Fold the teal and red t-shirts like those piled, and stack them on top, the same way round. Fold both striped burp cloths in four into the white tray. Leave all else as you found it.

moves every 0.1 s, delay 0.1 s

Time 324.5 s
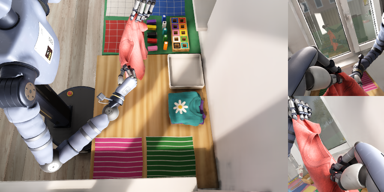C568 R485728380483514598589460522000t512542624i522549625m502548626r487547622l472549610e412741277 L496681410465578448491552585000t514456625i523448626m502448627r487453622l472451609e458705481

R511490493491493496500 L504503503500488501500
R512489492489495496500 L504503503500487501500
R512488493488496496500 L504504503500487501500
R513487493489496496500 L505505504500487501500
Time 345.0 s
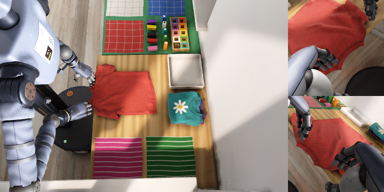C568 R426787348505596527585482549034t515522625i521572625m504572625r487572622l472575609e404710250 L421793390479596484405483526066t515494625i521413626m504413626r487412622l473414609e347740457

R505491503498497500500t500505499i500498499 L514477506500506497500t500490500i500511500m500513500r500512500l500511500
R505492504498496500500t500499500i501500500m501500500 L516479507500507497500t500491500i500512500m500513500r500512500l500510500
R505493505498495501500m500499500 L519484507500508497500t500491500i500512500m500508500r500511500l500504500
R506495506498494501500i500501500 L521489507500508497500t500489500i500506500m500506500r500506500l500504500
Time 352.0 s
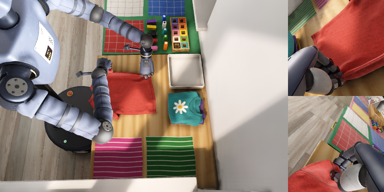C568 R448785405499599514497486599000t517546621i521561626m504555625r487552622l473554609e464717300 L506792402500599512496488599000t514462625i520448626m503450625r487452622l473451610e442737463

R500489475506500500500i499480492l500499500 L500495488507500500500
R500493484504500500500m500491496r500499500 L500497493
L500499498
L500500501500500500500
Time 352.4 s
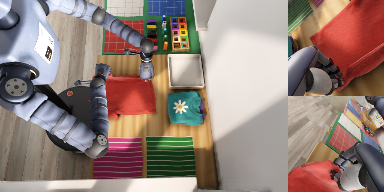C568 R448780396500597523497477597000t517547621i520561626m504555625r487551622l473553609e461713287 L506790398499598521496479598000t514462625i520448626m503450625r487452622l473451610e446736459

Rt502521489i500479492
hold
hold
R500500499
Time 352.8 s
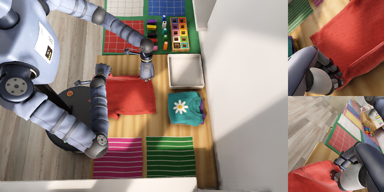C568 R448780396500597523497477597000t516547621i519561626m504555625r487551622l473553609e461713287 L506790398499598521496479598000t514462625i520448626m503450625r487452622l473451610e446736459

R500500499l500499500
hold
hold
hold
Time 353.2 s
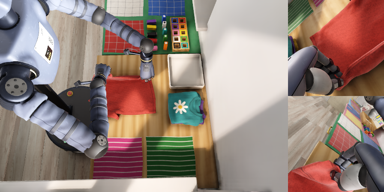C568 R448780396500597523497477597000t516547621i519561626m504555625r487551622l473552609e461713287 L506790398499598520496480598000t514462625i520448626m503450625r487452622l473451610e446736459

R500502489503500500500 L500500493504500500500
R500504479506500501500 L500501486507500500500
R500505474507500501500 L500501482508500500500
R501506475507500500500 L500502483508500500500
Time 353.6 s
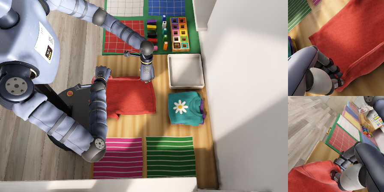C568 R448781392499596527497473596000t516547621i519561626m504555625r487551622l473552609e459711282 L506790396499597525496475597000t514462625i520448626m503450625r487453622l473451610e448735456

R501508478507500500500 L500503485508500500500
R500509481507500500500 L501504488507500500500
R499511483506500500500 L501505488507500500500
R500513483506500500500 L500505487507500500500
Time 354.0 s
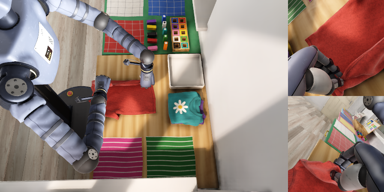C568 R449784383499593537497463593000t516547621i519561626m504555625r487551622l473552609e453709273 L506791390499593536497464593000t514462625i520448626m503450625r487453622l473451610e452733448

R500515483506500501500 L500506487506500500500
R501516484506500501500 L500507489506500500500
R500518487506500500500 L500508490506500500500
R500518489506500500500 L500508491506501500500
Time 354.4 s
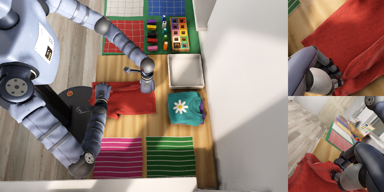C568 R449790376498589545497455589000t516547621i519561626m504555625r487551622l473552609e450709271 L506794385498589545497455589000t514462625i520448626m503450625r487453622l473451610e454732440

R500512493 L500505495
L500502498
hold
R500500501
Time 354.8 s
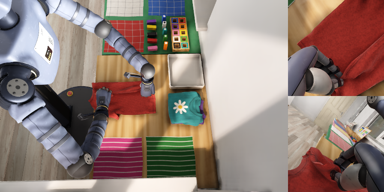C568 R449795373498587550497450586000t516547621i519561626m504555625r487551622l473552609e448712270 L507796382498587550497450586000t514462625i520448626m503450625r487453622l473451610e455731435

R500500500
hold
R500500499499500500500t502518491i501482493m501493496r500502500l499502500 L500499500499500500500t504469486i500517493m502506497r500498500l499498500
R500499499496500500500t500501498i501493497m501503499r500508500l498510501 L500499499496500500500t502487494i501503498m501495499r500493500l497488501
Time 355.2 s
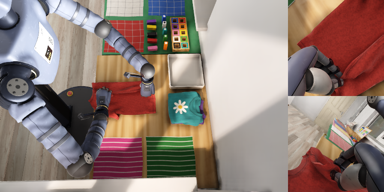C568 R449795373498587550497450587000t516547621i519561626m504555625r487551622l473552609e448712270 L507796382499587550497450587000t514462625i520448626m503450625r487453622l473451610e455731435

R500498500493500500500t499482503i501507499m500511500r500520501l499517501 L500498499493500500500t501509499i503487500m501487500r499477502l498480501
R500498500493500499500t498475503i500512499m500512500r500516500l501518500 L500498499493500500500t501518500i503483500m500483500r499479500l500481500
R500498499493500499500t498476503i500513501m500514501r501508499 L500498499493499500500t500521500i502481499m501486500r501486499
R500499499493500500500t499488501i500506501r500505499l501506499 L500498498493499500500t500511500i500490499m500490500r501494498l502493499
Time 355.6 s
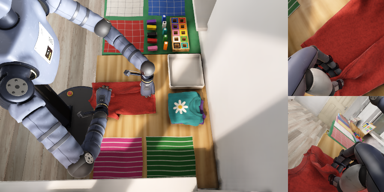C568 R449794372499590543497457590018t516532624i521566625m504564625r487568622l471568610e450710270 L507795382499590543497457590017t515469624i521437626m504437625r486434623l471433611e454732437

R500499499493500500500t500497500i500501500m500504500 L500498498493500500500t500502500i500497500r501497499l501495499
R500498499493500500500 L500499498493500500500
R499499499494500500500t500501500 L500499499495500500500
L500499499497500499500
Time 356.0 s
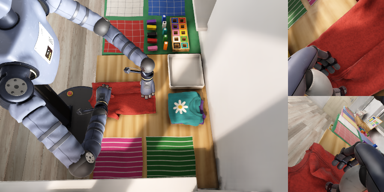C568 R449794371499594533497467594036t515521624i521572625m504572625r487572621l472574609e451707271 L507795380498594533497467594037t515479624i521428625m504427625r488428621l472425609e452734440

hold
R500499500 L500500500500500500500
hold
Rt500504500i500497500m500497500r500497500l500496500 Lt500497500i500503500m500503500r500503500l500503500
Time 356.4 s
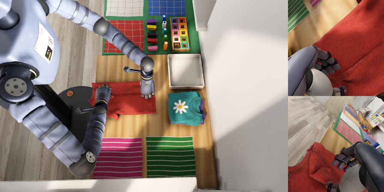C568 R449794371499595531497469595035t515521624i521572625m504572625r487572621l472574609e452707271 L507795380499595531496469595036t515479624i521428625m504427625r488427621l472425609e452734441

R500498497495500500500t500505500i500495500m500495500r500495500l500495500 L499500497496500500500t500495500i500502500m500501500
R500496493490500500500t500505500m500495500l500495500 L499499493491500500500t500498500i500502500m500502500r500502500
R500494489488500500500t500502500i500499500m500499500r500495500l500495500 L499498492489500500500t500496499i500502499
R500494485488500500500t500510498i500495499m500498499r500495500l500495500 L499497493489500500500t500501500i500501500
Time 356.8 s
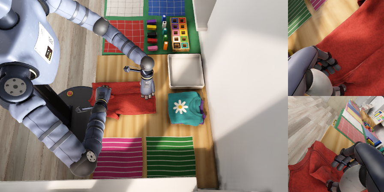C568 R449793369500597524497476597026t515526624i521568625m504568625r487568621l472570609e454705271 L506795378499597525497475597031t515475624i521430625m504429625r488430621l472428609e451735442

R501494481490500500500t500502500i500499500m500499500l500497500 L498497495491500500500m500501500
R501494478492500500500t500507498i500496499m500497499r500501500l500501500 L497496496492500500500
R502493472494500500500t500499500i500501500m500501500 L495494498493500499500
R504492467495500500500t500497501i500500501m500499501 L492492500494500500500
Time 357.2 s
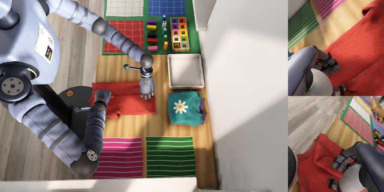C568 R449791361500600509497491600019t515531624i521565625m504566625r487564621l472566609e456696270 L506793375499599511497489599030t515476624i521431625m504430625r488430621l472428609e448737444

R506493471i500501501m500500501 L491494501496500500500
R505495480 L492495500
R504497485499499500500 L493496500499500500500
R504498486e500487498 L494496500
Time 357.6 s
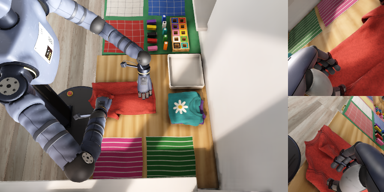C568 R452788349500600505497495600021t515529624i521565626m504566625r487566621l472567609e455685266 L502791375500600505496495600030t515476624i521431625m504431625r488430621l472428609e445740448

R504498486498500500500e495491494 L494496500499500500500
R504497486e491494491 L494496500499500500500
R505497485e492493492 L493496500499500500500
R507497484e486496489 L490496500499500501500
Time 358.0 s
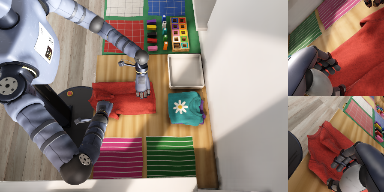C568 R454787343500600503497497600021t515528625i521565626m504566625r487566621l472567609e454681264 L500789375500600503497497600030t515476624i521431625m504431625r488430621l472428609e443740449

R509496484 L489495500498500500500
R508496483499499501500 L488495500498500500500
R510497483 L485495500
R517497484e476511486 L479495500499500500500
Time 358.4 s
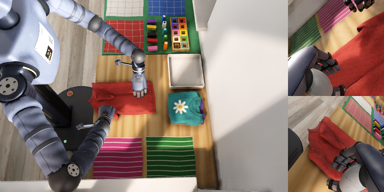C568 R457785336500600502497498600021t515528625i521565626m504566625r487566621l472567609e445681257 L495787375500600501497499600030t515476624i521431625m504431625r488430621l472428609e440742452

R524498486e481513490 L473496499
R529499490e494511498 L468497498499501500500
R533500495e507507505 L466498498499502501500
R537500498 L466498498499502501500
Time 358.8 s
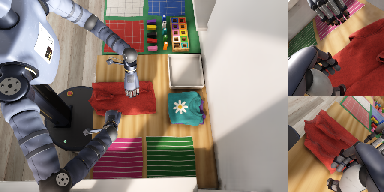C568 R466784330500600502496498600021t515528625i521565626m504566625r487566621l472567609e439686254 L484785374501600500497500600030t515476624i521431625m504431625r488430621l472428609e434745456

R539500499 L466499497
R539500499 L466499496499502500500
R538500500 L467500495500503500500
R537500502e519505515 L469500493
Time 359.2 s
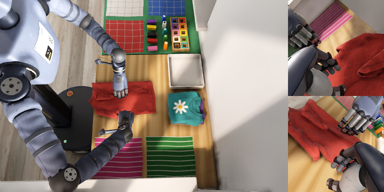C568 R483784329499600502496498600021t515528625i521565626m504566625r487566621l472567609e445689258 L470784372500600498500502600030t515476624i521431625m504431625r488430621l472428609e426748460

R536501504e520505517 L472500491500502500500
R536503507e520507519 L474502487500503501500
R534504512e521509522 L477503482
R531506516e520510524 L479504478500502500500
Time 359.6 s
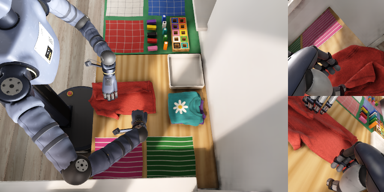C568 R499785331499600502496498600021t515528625i521565626m504566625r487566621l472567609e453692266 L457785368500600499503501600030t515476624i521431625m504431625r488430621l472428609e421750459

R527506518e518511524 L483503477499503500500
R521507518e517509523 L487504478
R515507517 L491505480500502500500
R510507516 L495504483
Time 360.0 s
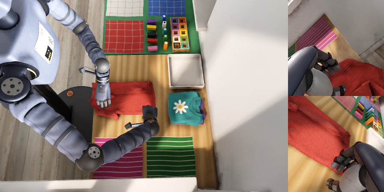C568 R510788339499600502496498600021t515528625i521565626m504566625r487566621l472567609e461697276 L450786359500600498506502600030t515476624i521431625m504431625r488430621l472428609e419752453

R505507515 L498504485
R503508514 L498504486500501500500
R502508514 L499505488
R501509514 L500505489
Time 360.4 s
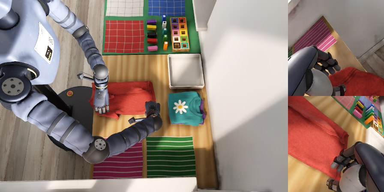C568 R513791345500600502496498600021t515528625i521565626m504566625r487566621l472567609e464700282 L448788352500600499508501600030t515476624i521431625m504431625r488430621l472428609e420753447

R501508512 L500504491
hold
hold
hold
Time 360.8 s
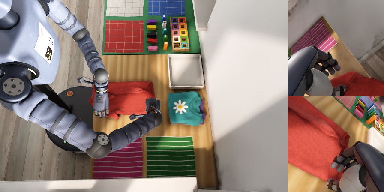C568 R514794350499600502496498600021t515528625i521565626m504566625r487566621l472567609e466702286 L448790348500600499509501600030t515476624i521431625m504431625r488430621l472428609e420753443

hold
R500505500 L502508498500502500500
R500509501501501500500 L505515496501504500500
R500510501 L505516495501504500500
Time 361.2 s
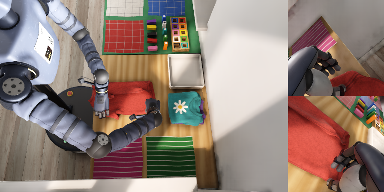C568 R513795350500600502496498600021t515528625i521565626m504566625r487566621l472567609e466703286 L449792348500600499511501599030t515476624i521431625m504431625r488430621l472428609e420753443

R501509500501500500500 L504513496501503500500
R500508500 L502511498
R500506501 L502509499501500499500
R500504501 L501508500
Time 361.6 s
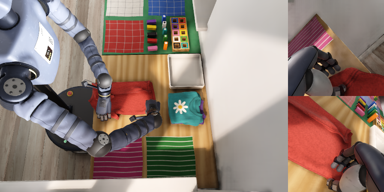C568 R514799350499600503497497600021t515528625i521565626m504566625r487566621l472567609e465707288 L451798346500600500514500599030t515476624i521431625m504431625r488430621l472428609e422753441

R499503500 L500506500501500500500
R500502500 L500503500501500500500
hold
L500501500
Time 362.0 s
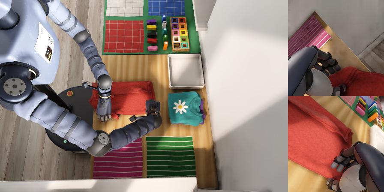C568 R514800350500600503497497600021t515528625i521565625m504565625r487566621l472567609e465708289 L451800346500600502514498599030t515476624i521431625m504431625r488430621l472428609e423753440

hold
Rt500505500i500496500m500496500r500496500l500496500 Lt500496500i500504500m500504500r500504500l500504500
Rt500506500i500495500m500495500r500495500l500495500 L500501501i500505500l500505500
R500502501t500506500i500494500m500495500r500495500l500495500 L501501502t500495500i500505500m500504500r500505500l500505500
R500502503t500506500i500494500m500495500r500495500l500495500 L501501502t500495500i500505500m500504500r500505500l500505500
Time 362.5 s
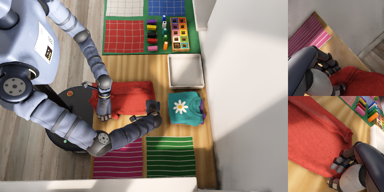C568 R514800350500600503497497600014t515532625i521561626m504561625r487562621l472563609e465708289 L451800346500600502514498599024t515474624i521435625m504434625r488434621l472432609e423753440

R499502503t500506500i500494500m500495500r500495500l500495500 L501501502i500505500m500504500l500505500
R499502502t500506500i500494500m500495500r500495500l501495500 L500501502t500495500i500505500m500504500r500505500l501505500
R500502502t500506499i500494499m500495500r500495500l501495500 L500501502t500495500i500506500m500504500r500505500l501505500
R500502502t500507499i500493499m500495500r500495500l500495500 L500501502t500495500i500506500m500505500r500505500l500505500
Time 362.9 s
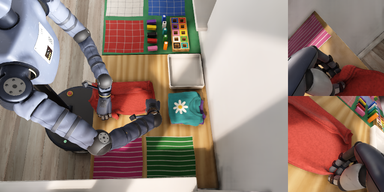C568 R514800352500600503497497600002t515538625i521555626m504556625r487556622l472557609e465708289 L451800347500600502514498599014t515469625i521441626m504439625r488440621l472438609e422753440

R499502502t500507499i500493499m500495500r500495500l500495500 L501501502t500494500i500506500m500505500r500505500l500505500
R499502502t500503499i500493498m500494499r500495500l500495500e502498502 L501501502t500494499i500506499m500505500r500505500l500505500
R500502502i500497499m500494500r500495500l500496500e502498503 L501501502t500493499i500507499m500505500r500505500l500505500
R500502503t500513496i499494498m500498498e500500502 L500502502t500494500i500506499m500505500r500505500l500505500
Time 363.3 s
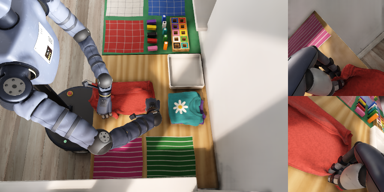C568 R514800353500600503497497600000t515536626i522550626m504551626r487550622l472551609e466707290 L451800348500600502514498599004t515465625i521448626m504445625r488446622l472445609e423753441

Rt502527491i498488496m500496497e501501502 L500502502t500494500m500505500r500505500l500505500
R500502501t504538483i498482492m501493495 Lt500498499i500503499m500506500r500505500l500504500
R500502501t504538481i498479490m501491495 Lt500494499m500502499
Ri498478490 Lt501482494i499510496m501505497
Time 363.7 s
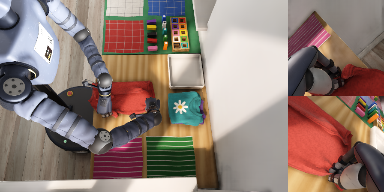C568 R514800353500600503497497600000t515538626i520552626m504551626r487547622l472549609e466707290 L451799348500600502514498599001t515464625i522448626m504449627r487452622l472450609e422753442

Lt503470488i498516493m501507495
Lt504463482i497521490m501510494
Rt505536482
Li495520491
hold
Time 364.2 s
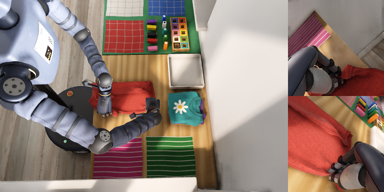C568 R514800354500600503497497600000t514539625i522552626m504551625r487547622l472549609e466707290 L451799349500600502514498599000t515461625i522448626m504448626r488453622l472451609e422753442

hold
R500499500499500500500 L500497502499500500500
R500496501498500500500 L500493503497499501500i497521490
R500493502497500500500 L500491504496499501500
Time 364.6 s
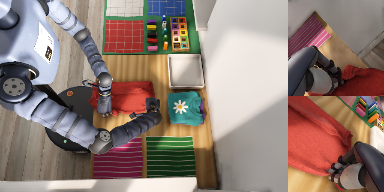C568 R514799353500600502497498600000t514540625i522552626m504551625r487547622l472549609e466707290 L451798349500600501514499599000t515461625i522449626m504448626r488453622l472451609e422753442

R500492504496500499500 L500490506496498500500
R500492504495500499500 L500490506496498500500t505464482m501510495
R500492505495500500500 L499490506496498501500
R500493506495500500500 L500490507495498501500
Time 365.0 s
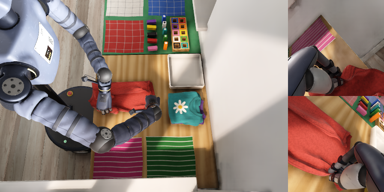C568 R514796355500600496497504600000t514540625i522552626m503552625r487547622l472549609e468702291 L451794351500600495511505599000t514461625i521448626m504448626r488453622l472451609e421753446

R500494506495500500500 L500491508495498501500
R500493508494500500500 L499491510494497501500
R499493509493500500500 L499491511494497500500
R499493510492499500500 L499491513494497500500
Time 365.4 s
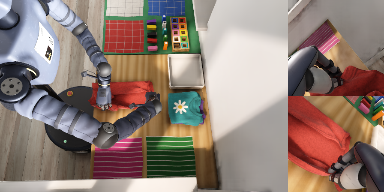C568 R514793357500599488497512599000t514540625i522552626m503552625r487547622l472549609e471697294 L451790354499599486507514599000t514461625i521448626m504448626r488453622l472451609e418753452

R500494509492499500500e510483517 L499492512494497501500
R500496506495500500500e507488512 L500495507496498500500
L500498502498499500500i498522490
hold
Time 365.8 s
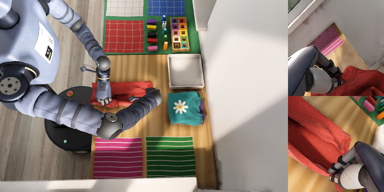C568 R513791360501598479497521598000t514540625i522552626m503552626r487547622l472549609e475691300 L451787358500598479504521598000t514461625i521448626m504448626r488453622l472451609e414753458

hold
L500501500
hold
R500500501
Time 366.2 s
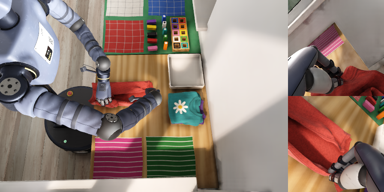C568 R513791360501598479497521598000t514540625i522552626m503552626r487547622l472549609e475691300 L451788358499598479503521598000t514461625i522448626m504448626r488453622l472451609e414753459

R500500501
hold
hold
hold
hold
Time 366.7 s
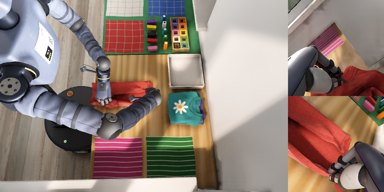C568 R513791360501598479497521598000t514540625i522552626m503552626r487547622l472549609e475691300 L451788358499598479503521598000t514461625i522448626m504448626r488453622l472451609e414753459

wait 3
R500500505497500500500 L499501505496498500500
R500501509493500500500 L499502510493497500500
R500501511491500500500e506498520 L500503512492496500500
R499502510492500500500e504500517 L500504511492496500500
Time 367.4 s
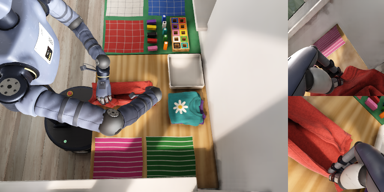C568 R513791362501596473496527596000t514540625i522552626m503552626r487547622l472549609e477690304 L450788360500596473501527596000t514461625i522448626m504448626r488453622l472451609e411752462

R499503509493500500500e504500518 L499505510492496500500
R500503507493500499500e504500518 L499505509493496500500
R500503508493500499500e503504517 L500505509493497500500
R499504509493500500500e502504518 L500506510493497500500
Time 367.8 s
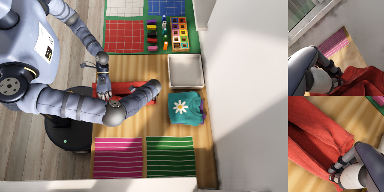C568 R513792366501593463497537593000t514540625i522552626m503552626r487547622l472549609e478690311 L450790364502593462495538593000t514461625i522448626m504448626r488453622l472451609e405751468

R499506508493500500500e501506517 L499508510493497500500
R500506507493500499500e500507516 L499508509494497499500
R500507507494500499500e499508515 L500509508494497499500
R500506507495500500500e499508515 L499509507495497500500
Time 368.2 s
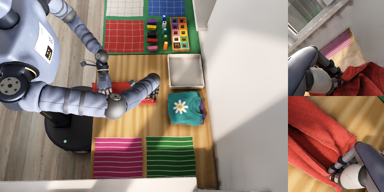C568 R513795369502588453497547588000t514540625i522552626m503552626r487547622l472549609e478693319 L450793368505588454492547588000t514460625i522448626m504448626r488453622l472451609e401750472

R500504504497500500500 L499506505497498500500
R500501502 L500502501
hold
hold
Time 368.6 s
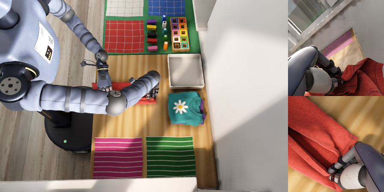C568 R513796370502587450497550587000t514540625i522552626m503552626r487547622l472549609e478695323 L450795369506587450490550586000t514460625i522448626m504448626r488453622l472451609e398749474

hold
hold
R500499500504500500500t505531485i497483492m501493496r500502500l500502500 L499499500503500500500t504469485i497518492m500508495r500498500l500498500
R500499500508500500500t503512494i499500499m501504499r500507500l498509501e497506482 L500498500507500501500t502488494i499503498m500497498r500493500l498491501
